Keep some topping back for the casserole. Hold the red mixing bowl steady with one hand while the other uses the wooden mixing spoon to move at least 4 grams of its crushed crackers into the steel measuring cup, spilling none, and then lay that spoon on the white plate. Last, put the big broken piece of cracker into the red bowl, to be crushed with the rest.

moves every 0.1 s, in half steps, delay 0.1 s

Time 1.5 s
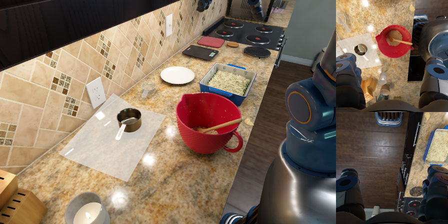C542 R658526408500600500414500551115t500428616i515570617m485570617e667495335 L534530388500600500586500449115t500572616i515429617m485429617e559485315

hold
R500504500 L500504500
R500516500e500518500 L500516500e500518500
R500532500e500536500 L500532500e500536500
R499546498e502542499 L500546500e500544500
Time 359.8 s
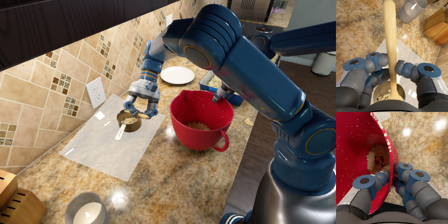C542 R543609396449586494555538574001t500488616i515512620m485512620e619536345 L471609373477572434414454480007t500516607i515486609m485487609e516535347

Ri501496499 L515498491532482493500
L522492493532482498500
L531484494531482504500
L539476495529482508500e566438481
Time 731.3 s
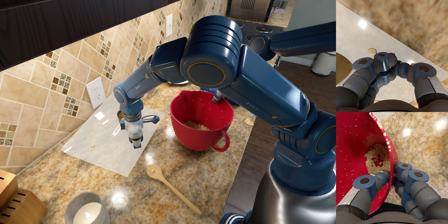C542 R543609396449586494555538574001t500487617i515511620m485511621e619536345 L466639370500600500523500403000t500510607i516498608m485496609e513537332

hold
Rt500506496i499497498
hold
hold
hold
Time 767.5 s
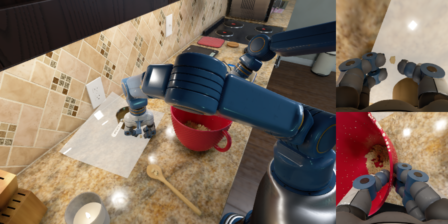C542 R543609396449586494555538574001t500487617i515511620m485512620e619536345 L469641381501600500401501484017t500520608i515481610m485481609e507549325

Lt500495500i500505500m500505500
L500500500t500495500i500505500m500505500
Lt500494500i500506501m500506501
Lt500494499i500507502m500507502
Lt500494499i500507501m500507501
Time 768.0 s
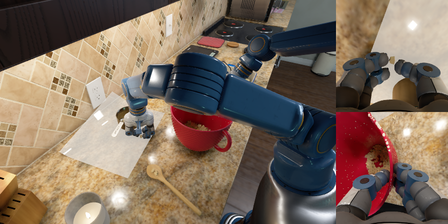C542 R543609396449586494555538574001t500487617i515511620m485512620e619536345 L469641381501600500401501484006t500515608i515486611m485486610e507549325

L500500500t500495500i500507500m500507500
L500502500t500495500i500505499
Lt500495500i500504499m500504499
L500504500t500495500i500504498m500504498
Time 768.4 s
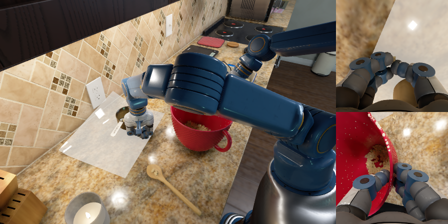C542 R543609396449586494555538574001t500487617i515511620m485512620e619536345 L469641381501600500401501484000t500509608i515493611m485493611e507549325

Lt500496500i500504498m500504498
Lt500498499i500502499m500502499
Lt500497498i499503498m500503498
hold
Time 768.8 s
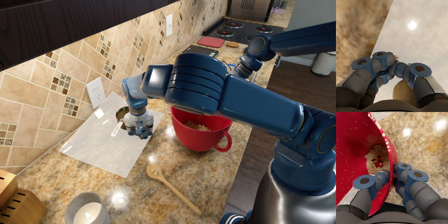C542 R543609396449586494555538574001t500487617i515511620m485512620e619536345 L469641381500600501401500484000t500506608i516496610m484494611e507549325

hold
hold
L500496500
L500494500
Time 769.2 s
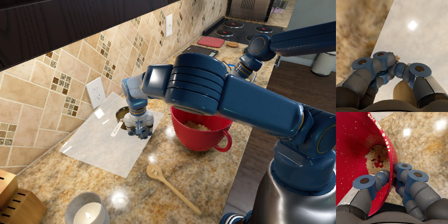C542 R543609396449586494555538574001t500487617i515511620m485512620e619536345 L469641381500600501401501484000t500505608i516497609m484494611e507549325

L500488500m501503498
L500484500
hold
L501496502
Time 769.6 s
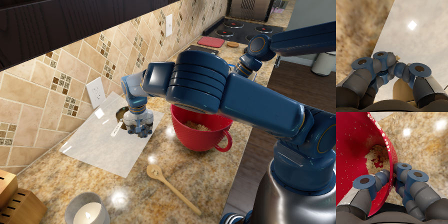C542 R543609396449586494555538574001t500487617i515511620m485512620e619536345 L469639381500600500401501484000t500505608i516497609m484494611e507548324

hold
hold
hold
hold
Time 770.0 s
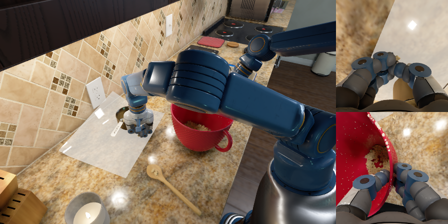C542 R543609396449586494555538574001t500487617i515511620m485512621e619536345 L469638381501600500401501484000t500505608i516497609m484494611e507547324

Ri500498499m501497499
hold
hold
hold
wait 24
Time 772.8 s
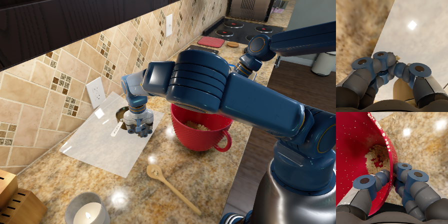C542 R543609396449586494555538574001t500487617i515511620m485512621e619536345 L469638381501600500401501484000t500505608i516497609m484494611e507547324

hold
hold
hold
hold
hold
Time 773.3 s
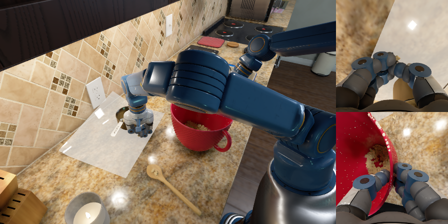C542 R543609396449586494555538574001t500487617i515511620m485512621e619536345 L469638381501600500401501484000t500505608i516497609m484494611e507547324

hold
hold
hold
hold
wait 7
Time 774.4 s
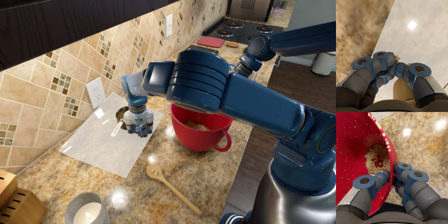C542 R543609396449586494555538574001t500487617i515511620m485512621e619536345 L469638381501600500401501484000t500505608i516497609m484494611e507547324

hold
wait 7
L513494485498496501500
L524490466498492501500
L524486443500486500500
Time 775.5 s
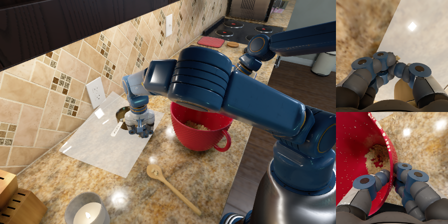C542 R543609396449586494555538574001t500487617i515511620m485512621e619536345 L471638379500600500402500482000t500505608i516497609m484494611e508546324

L521486426500482500500
L520490418500478500500
L520492418500476500500
L523494422500476500500
